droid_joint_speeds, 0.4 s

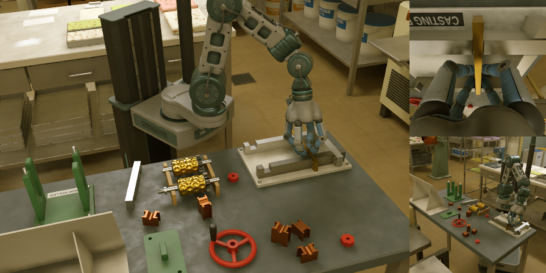R joints 9 -48 4 133 22 35 13, 525 77 40, 27 -18 -95, 95 23 23, 21, tips 0 -19 156, 21 0 157, 0 21 156, -19 0 157. Torso joints 577. Base. Camera 1043 -877 817, -58 59 -56, 73 68 -5

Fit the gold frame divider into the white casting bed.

[0.00, 0.00, 0.00, 0.00, 0.00, 0.00, 0.00, 0.73, 0.000, -0.023, 0.003, 0.019, 0.000, 0.003, 0.000, 0.019, 0.004, -0.024, 0.000, 0.003, 0.000, 0.000, 0.000, 0.000]
